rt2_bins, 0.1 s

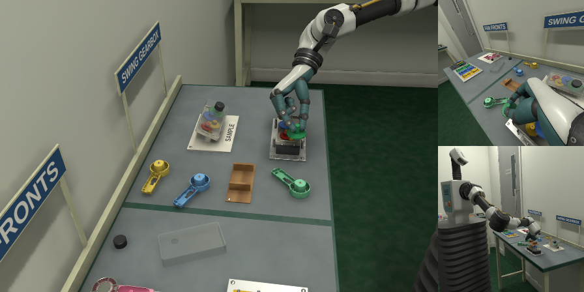R 389 -325 91, -5 70 -71, 100 7 0, 0, tips 15 37 124, 16 57 125, 6 45 63, -10 42 56, -22 42 51. Base. Camera 663 372 585, -11 -80 -60, -98 18 -5

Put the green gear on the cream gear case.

0 124 114 128 128 128 125 255 128 128 128 128 128 128 128 128 128 128 128 128 128 128 128 128 128 128
